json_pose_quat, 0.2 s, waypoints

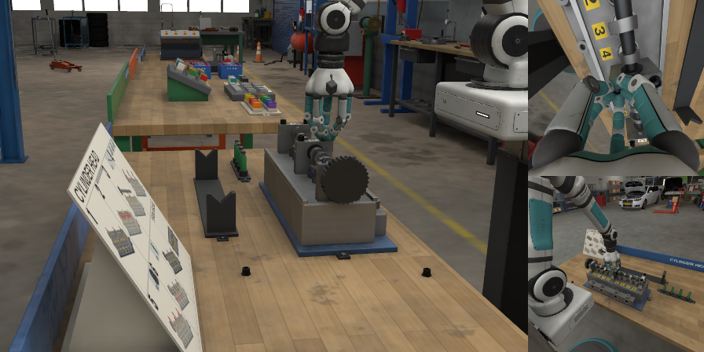R 450 -24 189, 0 0 -100, 38 -92 0, 9, tips 0 -11 145, 8 -11 145, 11 8 145, -1 12 145, -10 2 145. Base. Camera 825 1315 466, -16 -95 -26, -99 17 1
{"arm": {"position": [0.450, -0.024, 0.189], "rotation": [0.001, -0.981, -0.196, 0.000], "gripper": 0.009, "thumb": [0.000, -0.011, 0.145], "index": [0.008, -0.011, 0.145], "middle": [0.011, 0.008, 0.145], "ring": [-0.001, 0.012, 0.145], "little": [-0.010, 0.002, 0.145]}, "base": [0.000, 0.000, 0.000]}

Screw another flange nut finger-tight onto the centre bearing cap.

{"arm": {"position": [0.452, -0.023, 0.188], "rotation": [0.001, -0.981, -0.193, -0.001], "gripper": 0.000, "thumb": [0.001, 0.004, 0.136], "index": [-0.008, 0.003, 0.132], "middle": [-0.011, -0.001, 0.132], "ring": [0.001, -0.008, 0.134], "little": [0.012, -0.008, 0.132]}}
